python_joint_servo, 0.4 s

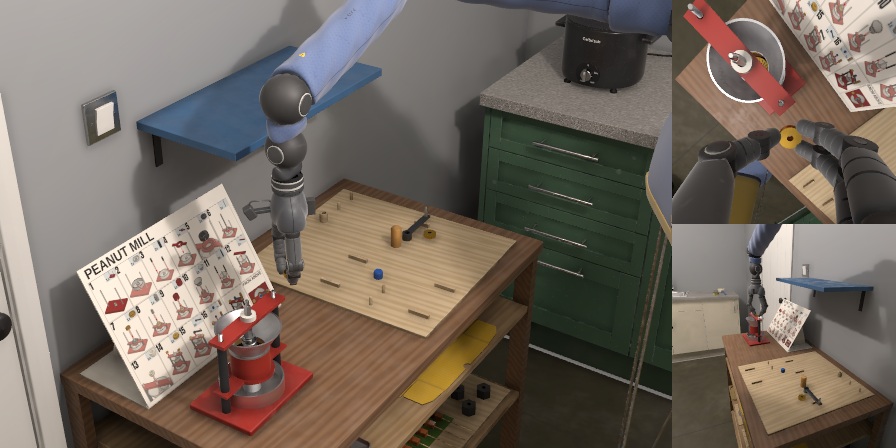R joints 93 30 -111 90 -71 2 -131, 821 -163 1035, 0 0 -100, 20 -98 0, 18, tips 0 -16 176, 15 25 178, -15 26 178. Torso joints 920. Base. Camera 714 1522 2129, 1 -86 -51, -100 -1 -1
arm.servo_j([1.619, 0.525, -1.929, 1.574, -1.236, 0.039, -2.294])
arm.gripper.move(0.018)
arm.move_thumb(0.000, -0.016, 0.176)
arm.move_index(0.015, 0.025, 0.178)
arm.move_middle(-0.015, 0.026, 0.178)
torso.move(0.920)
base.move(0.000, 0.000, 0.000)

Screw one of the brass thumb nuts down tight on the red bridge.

arm.servo_j([1.616, 0.503, -1.929, 1.553, -1.232, 0.034, -2.306])
arm.gripper.move(0.004)
arm.move_thumb(0.000, -0.005, 0.172)
arm.move_index(0.015, 0.017, 0.175)
arm.move_middle(-0.015, 0.016, 0.176)
